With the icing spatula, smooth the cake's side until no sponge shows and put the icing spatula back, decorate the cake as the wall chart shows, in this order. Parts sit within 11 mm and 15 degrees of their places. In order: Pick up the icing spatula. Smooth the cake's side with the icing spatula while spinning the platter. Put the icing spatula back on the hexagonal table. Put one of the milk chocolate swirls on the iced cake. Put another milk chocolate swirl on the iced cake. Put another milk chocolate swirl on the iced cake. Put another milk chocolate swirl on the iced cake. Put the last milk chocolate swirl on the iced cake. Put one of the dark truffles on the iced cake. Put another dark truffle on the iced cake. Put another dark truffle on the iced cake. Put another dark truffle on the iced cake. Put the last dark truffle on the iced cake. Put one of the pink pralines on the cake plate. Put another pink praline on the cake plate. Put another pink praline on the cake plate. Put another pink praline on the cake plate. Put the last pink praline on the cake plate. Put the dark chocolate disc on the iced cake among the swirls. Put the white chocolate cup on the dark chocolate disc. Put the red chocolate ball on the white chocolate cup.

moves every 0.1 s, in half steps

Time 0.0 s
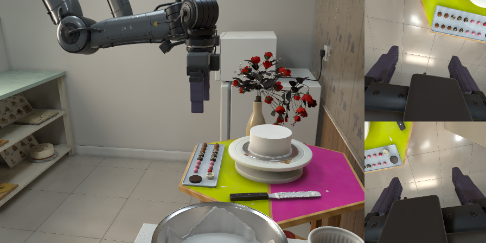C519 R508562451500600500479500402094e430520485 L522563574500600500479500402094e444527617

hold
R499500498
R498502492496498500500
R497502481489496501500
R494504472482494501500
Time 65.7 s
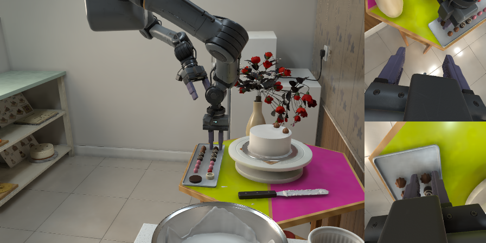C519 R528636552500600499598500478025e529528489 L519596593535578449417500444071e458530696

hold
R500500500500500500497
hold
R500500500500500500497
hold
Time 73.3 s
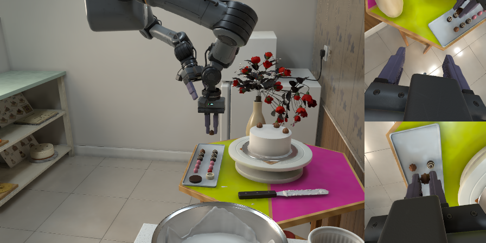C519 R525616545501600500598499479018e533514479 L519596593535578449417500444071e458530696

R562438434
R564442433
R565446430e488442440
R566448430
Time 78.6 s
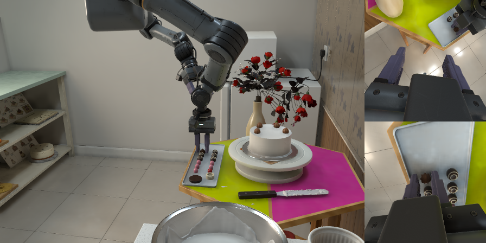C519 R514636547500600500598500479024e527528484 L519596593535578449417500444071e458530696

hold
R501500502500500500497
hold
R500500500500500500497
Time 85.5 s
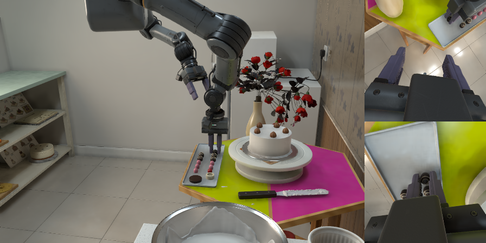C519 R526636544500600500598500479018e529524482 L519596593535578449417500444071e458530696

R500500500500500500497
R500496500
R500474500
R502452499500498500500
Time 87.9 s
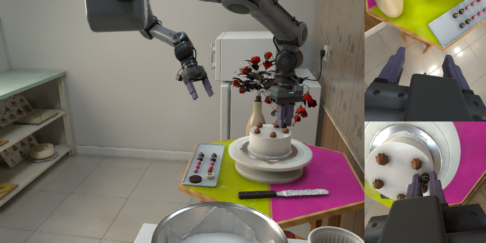C519 R581602517500600500597500525018e536496472 L519596594535579449417500444071e458531696

R499508498
hold
hold
R500500500500500500512
hold
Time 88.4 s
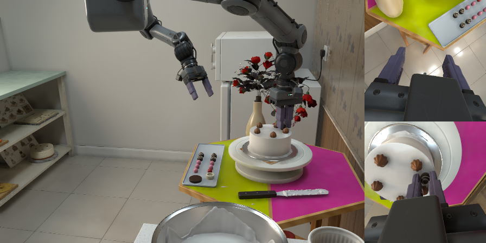C519 R581603517500600500597500525018e536496472 L519596593535578449417500444071e458531696

hold
hold
hold
hold
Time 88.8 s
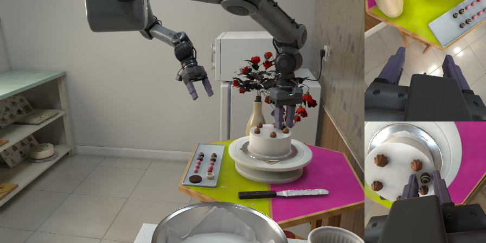C519 R581603517500600500597500525030e536496472 L519596593535578449417500444071e458531696

R500494500
R500470500
R500446500
R486446503500502500500
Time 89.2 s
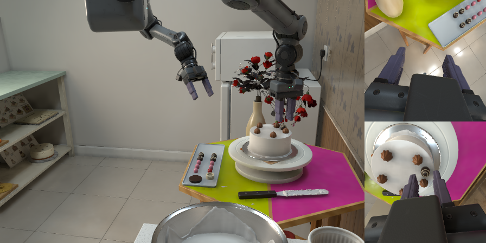C519 R581595517500600500597500524030e535493470 L519596593535578449417500444071e458531696

R466458509500506500500e492474477
R439478517500510500500e488486474
R418492525500516500500e489500476
R404508529501518502500e488512479 Le506500503
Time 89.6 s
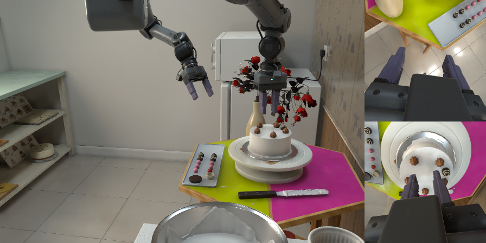C519 R566591521501600500599499515030e533490464 L519596593535578449417500444071e458530696

R403518530501520502500e491522487
R408530532500520500500e495528498
R410544531500520500500
R414556531501520502500
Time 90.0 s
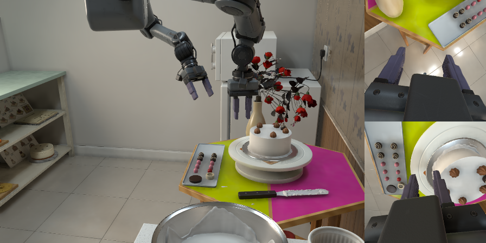C519 R545599528501600500600499499030e531496463 L519596593535578449417500444071e458530696

R422564532501518502500
R429572529500518500500
R437578526500520500500
R445582521500518500500e493556524
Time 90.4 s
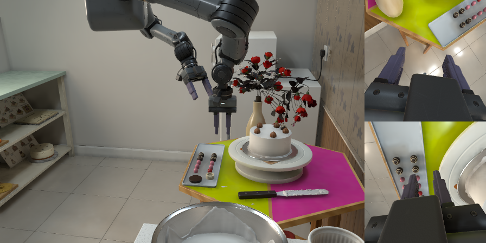C519 R530615534500600500599500485030e530509468 L519596593535579449417500444071e458530696

R455582518500516500500e492552527
R473568513500510500500
R487552505
R496528502
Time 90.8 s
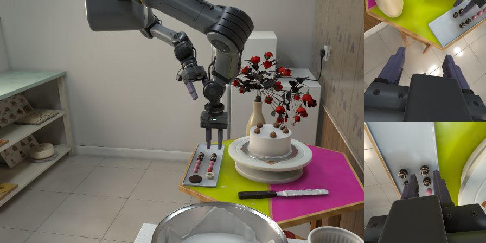C519 R525629536500600500598500479030e528519473 L519596593535579449417500444071e458530696

hold
hold
hold
R500524500500500500497
R500544500
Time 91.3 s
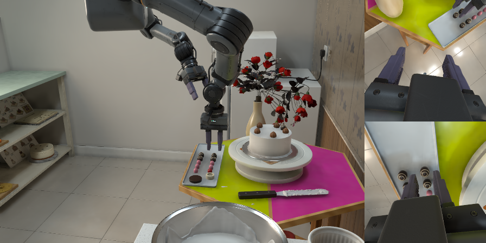C519 R525631536500600500598500479030e528521473 L519596593535578449417500444071e458530696

R498536501
R500514500
R500504500500500500497
hold
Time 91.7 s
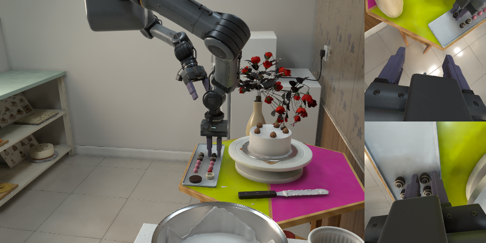C519 R525636536500600500598500479024e527524475 L519596593535578449417500444071e458530696

R498500501500500500497
hold
R500500500500500500497
hold
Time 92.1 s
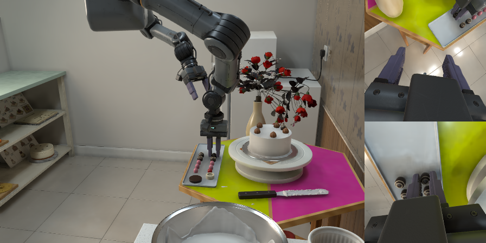C519 R525636536500600500598500479018e527524475 L519596593535578449417500444071e458530696

R500500500500500500497
R500496500
R500476500
R502456499500498500497
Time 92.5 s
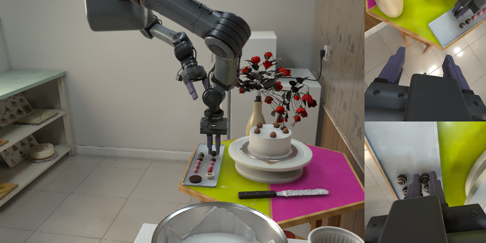C519 R524633536500600500598500479018e527523474 L519596593535578449417500444071e458530696

R504452500500492500500e513470491
R507458501500486500500e514470497
R511464499500476500500e514468497
R514464497500466500500e514466497
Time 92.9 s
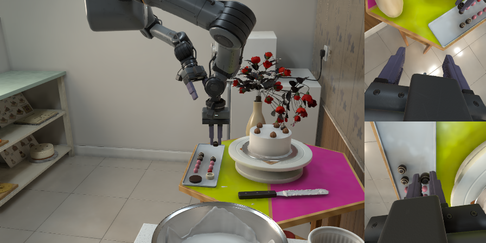C519 R526623536500600500600500494017e530516472 L519596593535578449417500444071e458530696

R520464496500464500500
R523464496498462501500
R524464498500462500500
R524464498500462500500
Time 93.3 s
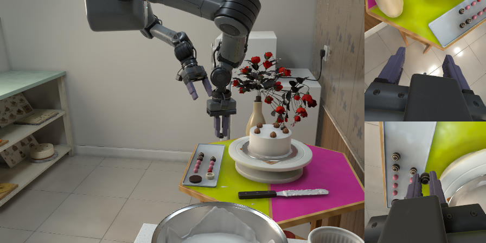C519 R531615535500600500597500523017e533509472 L519596594535578449417500444071e458530696

R527466495500462500500
R529468495500462500500
R528470494500464500500
R528470494500464500500
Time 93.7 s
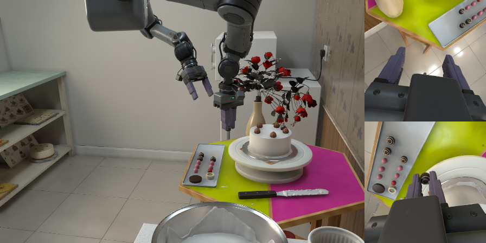C519 R538608534500600500587500550017e534502471 L519596593535578449417500444071e458530696

R530470493498462501500
R533470493498462501500e508464502
R534472495500462500500e507462501
R533474493500462500500
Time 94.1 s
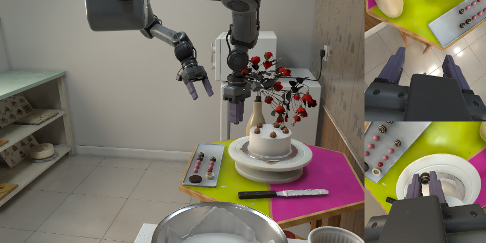C519 R545602533500600500568500573017e536494471 L519596593535578449417500444071e458530696

R532474492500464500500
R534474491500464500500
R535476490500462500500
R536478491500462500500
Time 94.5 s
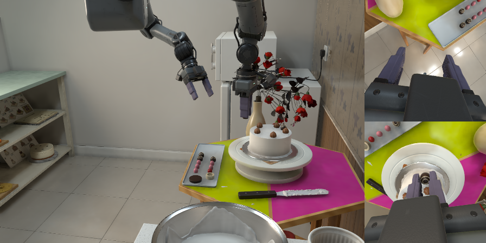C519 R553596531500600500544500590017e536488470 L519596593535578449417500444071e458530696

R536480491500462500500
R538482491500462500500
R537484489500464500500
R537486489500466500500
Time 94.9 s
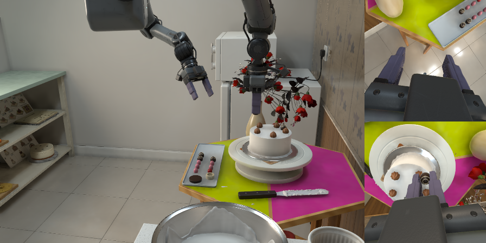C519 R561592529500600500517500599017e537484471 L519596593535578449417500444071e458530696

R535490490500472500500
R534498491500480500500
R534514491501488497500
R529532491e508510514
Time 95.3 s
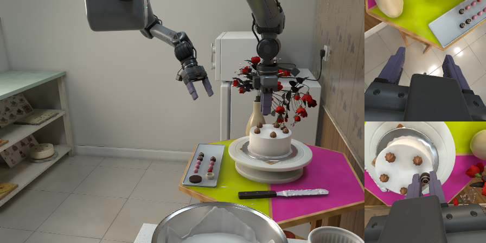C519 R568594526500600500504500600017e537483472 L519596593535578449417500444071e458530696

R517544493500500500500e508520519
R506546499
R500536500
R500518500
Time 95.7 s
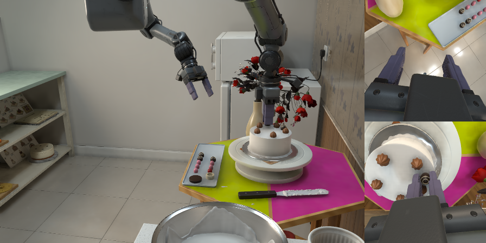C519 R570602526500600500504500600017e538488476 L519596593535579449417500444071e458530696

R502506499
R500502500
hold
hold
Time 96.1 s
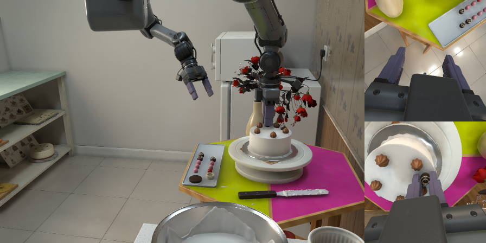C519 R570603526500600500504500600017e538488476 L519596593535578449417500444071e458530696

R500500500500500500512
hold
hold
hold
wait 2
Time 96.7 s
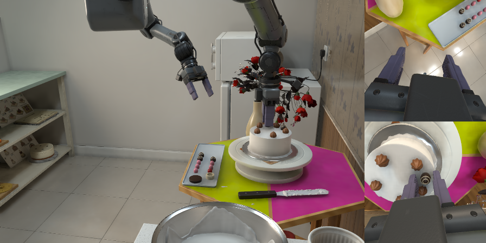C519 R570603526500600500504500600029e538488476 L519596593535578449417500444071e458530696

R500494500
R500470500
R500446500
R496450500500502500500
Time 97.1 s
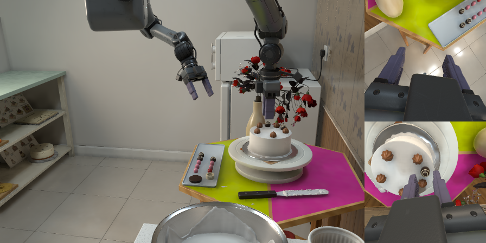C519 R570595526501600501504499600029e538485474 L519596593535578449417500444071e458530696

R486468503500506500500
R476486506498514501500
R470496507500522500500
R461506508501530502500
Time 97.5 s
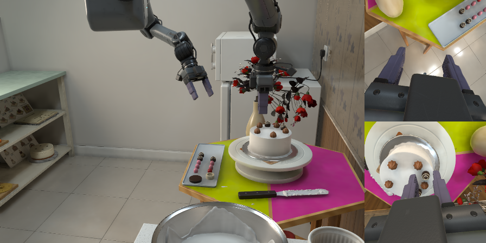C519 R564592527501600500517500598029e537483471 L519596594535578449417500444071e458530696

R456512508501534502500
R456514511500536500500
R456516511500536500500
R457518510500536500500e499514498
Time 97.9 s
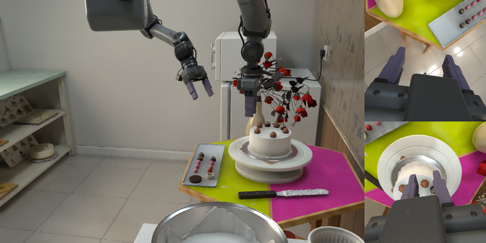C519 R554596529500600501544499590029e536487469 L519596593535578449417500444071e458530696

R457520510500536500500
R458520511500536500500
R459522509500538500500
R459524509498536501500
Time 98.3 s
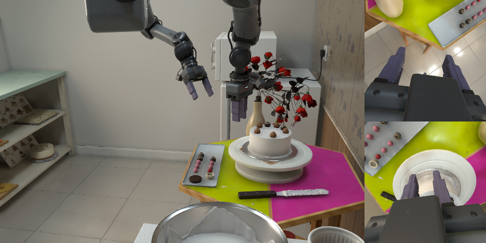C519 R545600531501600500568500574029e535492469 L519596593535578449417500444071e459530697

R459522509501536502500
R460524510501536502500
R459526509500536500500
R460524510500536500500
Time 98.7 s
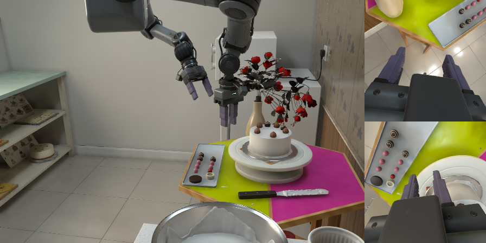C519 R536606533500600500585500552029e534499469 L519596593535579449417500444071e459530697

R460524510500536500500
R462526509500536500500
R462528509500536500500
R462528509500538500500e494528510
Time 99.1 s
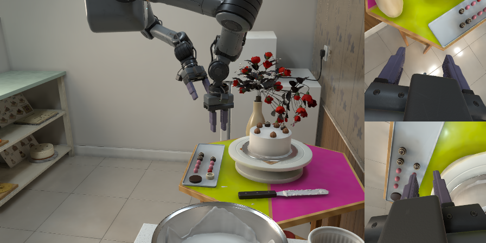C519 R527612536500600500597500526029e533506471 L519596593535578449417500444071e459530697

R463528507500538500500
R465530508500536500500
R464532509500536500500
R466530509500534500500
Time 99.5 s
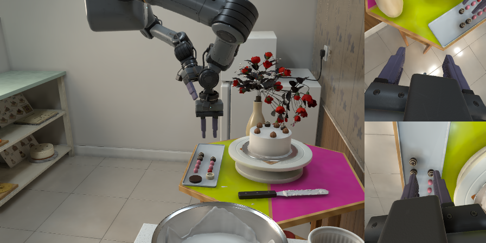C519 R519618537500600500600500498029e531513473 L519596593535578449417500444071e458530696

R470530507500532500500
R475530504500528500500
R481528503500520500500
R486532503500510500500
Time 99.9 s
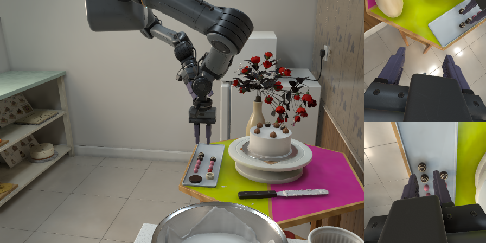C519 R514625539500600500598500480029e529520474 L519596593535578449417500444071e459530696

R488536502e493518508
R492526502e497510506
R498508501e498504501
Re501500497
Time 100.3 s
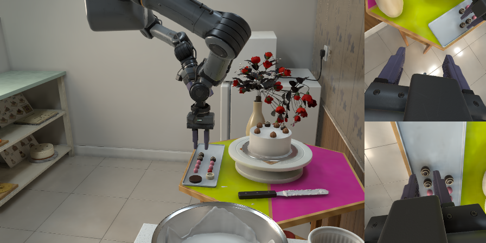C519 R513629539500600500598500479029e527523475 L519596593535578449417500444071e458530696

hold
R500504500500500500497
R500524500
R501542502
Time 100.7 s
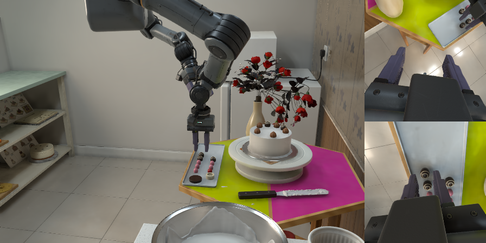C519 R513633539500600500598500479029e527524476 L519596593535578449417500444071e459530696

R500534500
R500514500
R500504500502502499497
hold
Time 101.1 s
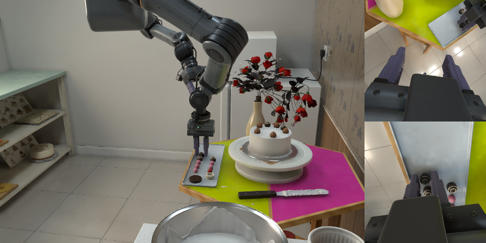C519 R513636539500600500598500478023e526526476 L519596593535578449417500444071e459530696

R500500500500500500497
hold
R501498502500500500497
hold
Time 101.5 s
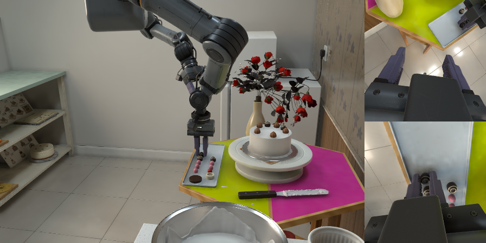C519 R513636539500600500598500479018e526526476 L519596593535578449417500444071e459530696

R500500500500500500497
R500496500
R500476500
R502454499e512474493
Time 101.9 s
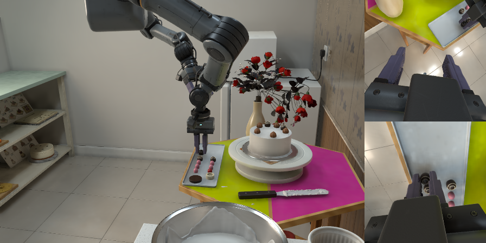C519 R513632539500600500598500479018e526525476 L519596593535578449417500444071e459530696

R514440492500502500500e516462487
R528434485
R545432478500504500500
R558432473498508501500
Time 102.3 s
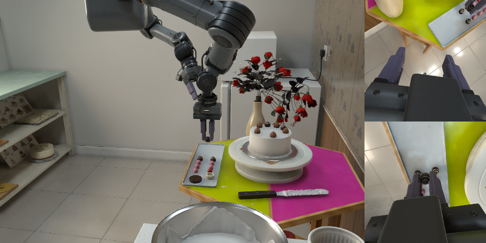C519 R521618535501600501597500476018e529516470 L519596593535578449417500444071e458530696

R565434469498508501500
R569438467500506500500
R570440466500506500500e501446468
R573442467500506500500e499450473
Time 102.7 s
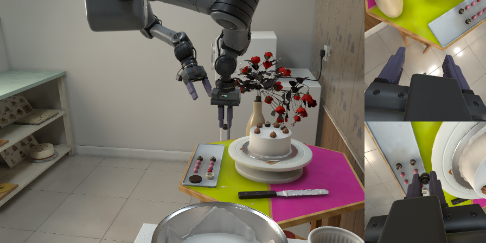C519 R536604528500600500596500471018e529504463 L519596593535578449417500444071e458530697

R575444466500506500500e497452474
R574450464500508500500
R570458466
R563470470498504501500
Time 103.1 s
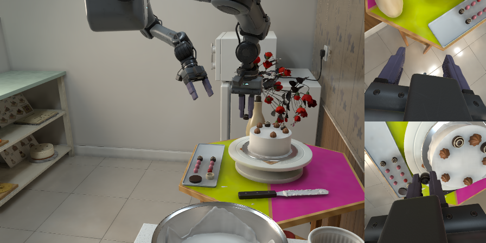C519 R552593520500600500594500467018e529495458 L519596593535578449417500444071e458530696

R548496479
R531522485
R512542493
R504546500
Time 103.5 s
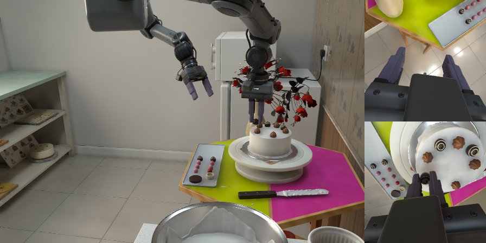C519 R558599518500600500594500466018e529496459 L519596593535578449417500444071e458530696

R500536500500500500497
R500520500
hold
hold
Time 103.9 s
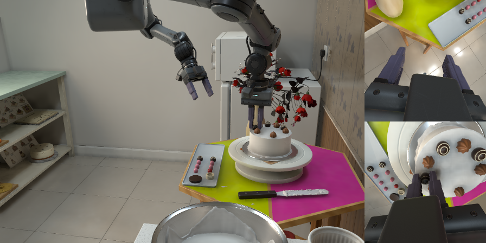C519 R558603518500600500594500466018e529499460 L519596593535578449417500444071e459530696

hold
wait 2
R500500500502500499512
hold
R500500500500500500500
